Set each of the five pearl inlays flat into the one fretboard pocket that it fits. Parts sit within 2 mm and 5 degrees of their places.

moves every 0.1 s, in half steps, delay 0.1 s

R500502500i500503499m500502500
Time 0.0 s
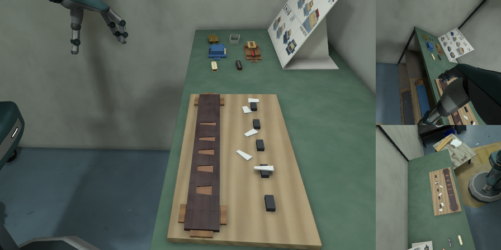C536 R442563423500600501581500559096t515488623i521606624m504606625e353484353

Ri501507497
Ri502506498
Ri502506498
Ri501506497
Ri500506497
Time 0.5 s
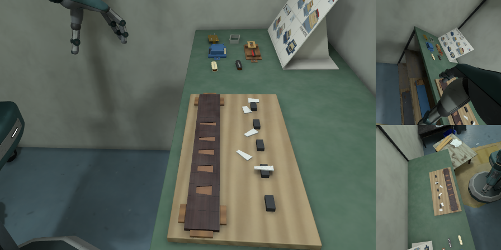C536 R442563423500600501581500559096t515488623i523613621m504608625e353484353

Ri500506497
Ri501506497
Ri501505497
Ri501505497
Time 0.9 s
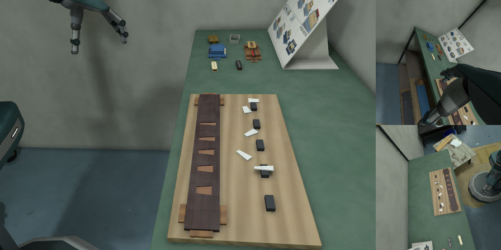C536 R442563423500600501581500559096t515488623i524620618m504608625e353484353

Ri500505497
Ri500505497
Ri500505496
Ri500505496
Ri501505496
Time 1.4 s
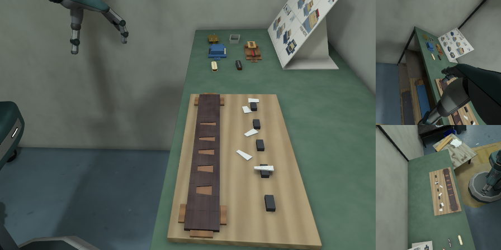C536 R442563423500600501581500559096t515488623i524626614m504608625e353484353

hold
R500504500i501505496
Ri500505496
Ri500505496
Ri500505496
Ri500505496
R503502497500502500500i501505496
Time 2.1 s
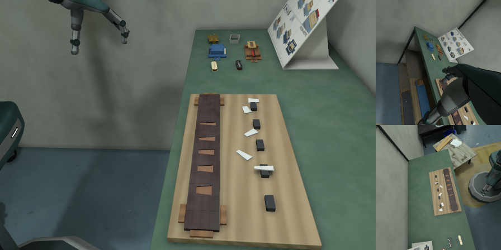C536 R442563423500600501581500559096t515488623i524629611m504608625e353484353

R509500487500508503500i501505496
R521500470502518507500i500502498
R536502444504534511500
R547504419505546515500
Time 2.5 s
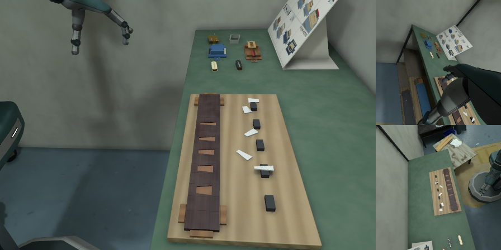C536 R444563420496600502586502551096t515488623i525633608m504608625e353484354

R549506399507556519500
R548508388508562521500
R543510378508566521500
R539512374510566519500
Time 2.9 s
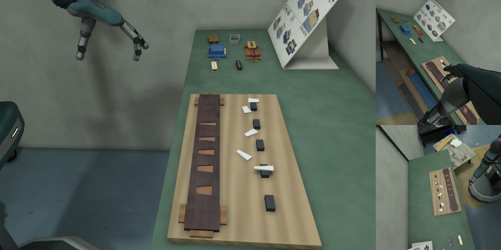C536 R453564401485598511598513514096t515488623i524633608m504608625e354483359

R528514371508566518500
R520516371510566516500
R512516375510562516500
R505516385508556515500
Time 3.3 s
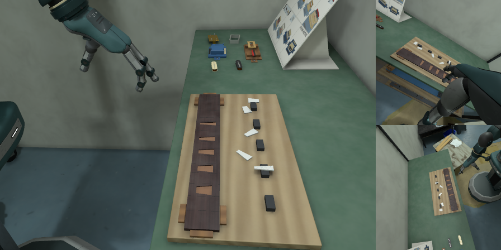C536 R459566378481594527592527470096t515488623i524633608m504608625e358483362

R500514412505542510500
R496510441503526505500
R496506468500512503500
hold
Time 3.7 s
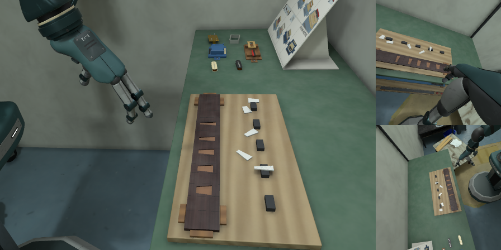C536 R459568364483592535579534449096t515488623i524633608m504608625e360483363

hold
hold
R500502497
hold
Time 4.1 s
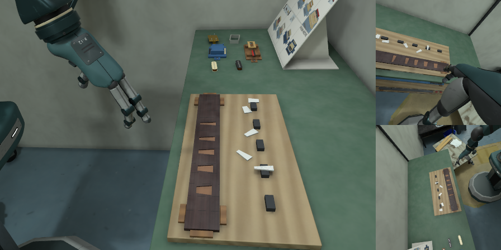C536 R459568363483592535579534449096t515488623i524633608m504608625e360483363

R500502497
hold
hold
hold
B505500498
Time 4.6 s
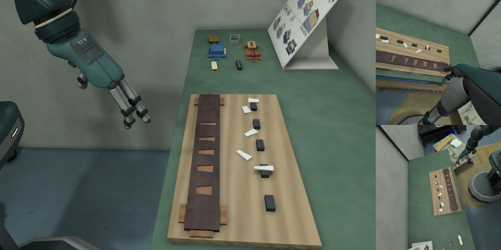C536 R459568363483592535579534449096t515488623i524633608m504608625e360483363

B517500492
B532500485
B546499479
R504504498 B555499474
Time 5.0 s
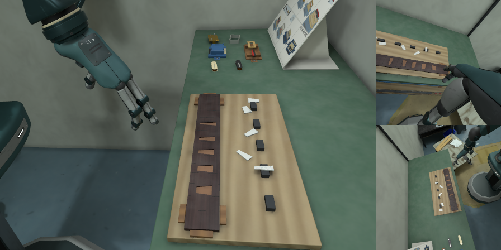C536 R468568360484592536577534446096t515488623i524633608m504608625e371483363

B558499473
B555499475
B546499479
B532499485
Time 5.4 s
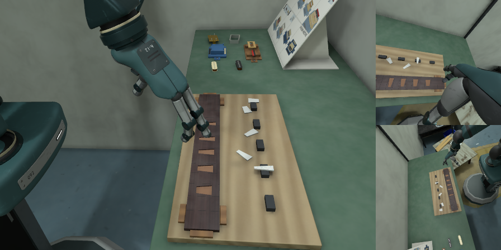C536 R490568351486592537573534441096t515488623i524633608m504608625e393483361

R496500502 B515500494
R496500502
hold
hold
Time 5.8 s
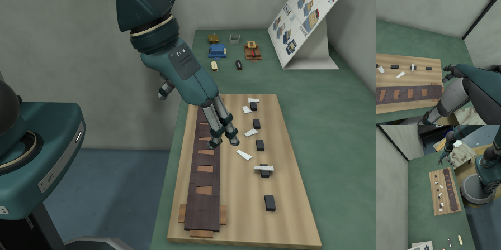C536 R496568349487592537572534440096t515488623i524633608m504608625e397483361

hold
hold
hold
hold
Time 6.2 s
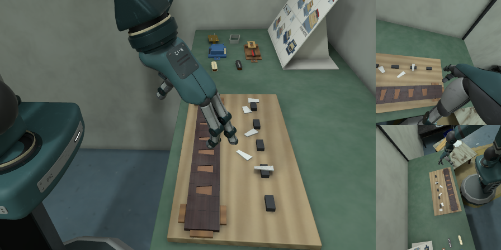C536 R496568349487592537572534440096t515488623i524633608m504608625e397483361

R510502504496486499500
R520502510490468499500
R537502522483446501500
R546504532479430500500
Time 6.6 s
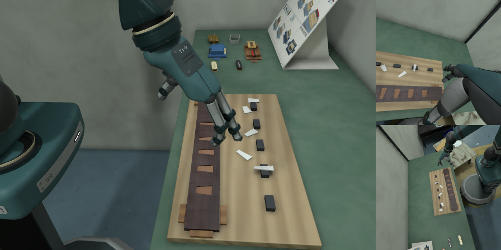C536 R498568350482594530580531450096t515488623i524633608m504608625e401483360

R551504542477422499500
R551504545476420497500
R548504548474420496500
R546506551474420496500
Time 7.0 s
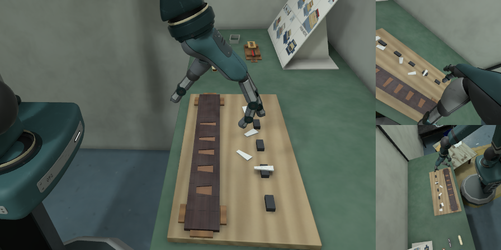C536 R508568356474597501596526495096t515488623i524633608m504608625e411483359

R543508551474422496500
R540510551474424496500
R531508543480438496500
R522506533486456495500
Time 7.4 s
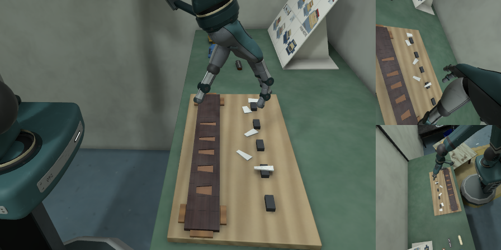C536 R517569365485595471587527542096t515488623i524633608m504608625e418484361

R510504519493478496500
hold
R500502503500500500500
hold
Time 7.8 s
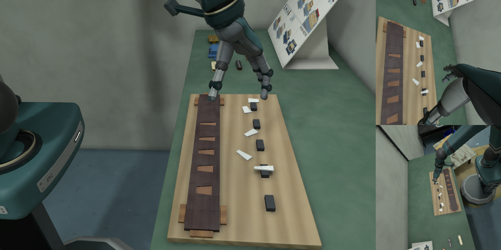C536 R519570368491593465581528552096t515488623i524633608m504608625e419484361

hold
R499508502500502503500
R496518499501502508500
R491540498501506517500
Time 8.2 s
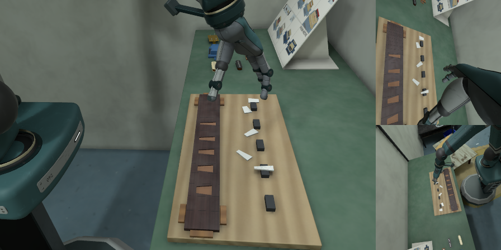C536 R519571368489593465581529552096t515488623i524633608m504608625e421484361

R487562497502510528500
R486580495502512537500
R486586495500514540500
R486582495500514537500
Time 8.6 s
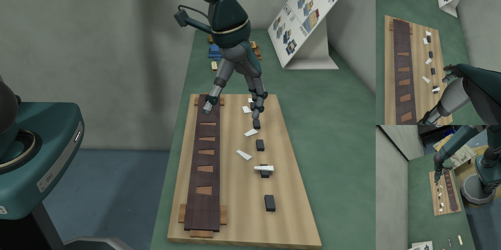C536 R515583367468589467576545547096t515488623i524633608m504608625e434488362

R488570495498510533500
R493550496500506521500
R497530500499504510500
R499512502500502503500
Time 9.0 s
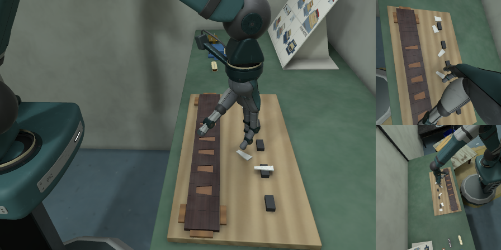C536 R513595367449580469569560541096t515488623i524633608m504608625e445493362

hold
hold
hold
hold
hold
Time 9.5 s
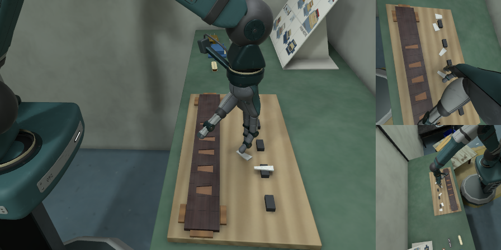C536 R513596367448580469568560541096t515488623i524633608m504608625e445493363

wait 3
R500506500500498500500
R502512501500496500500
R502518501500494500500
R500522500
R500520500
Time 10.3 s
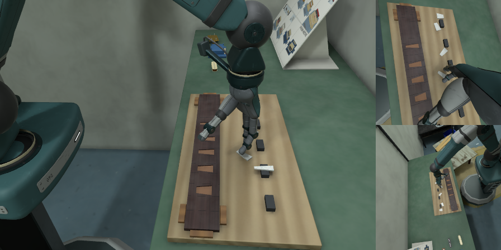C536 R513598367449580468567560543096t515488623i524633608m504608625e447494363

R500516500
R500510500
hold
hold
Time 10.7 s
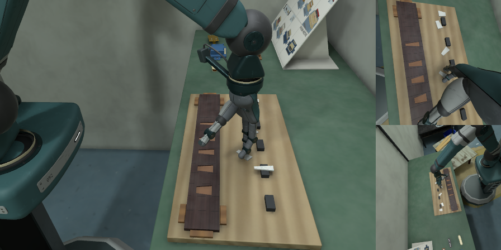C536 R513601367449580468567560543096t515488623i524633608m504608625e447495363

R500504500
R500506500
hold
hold
hold
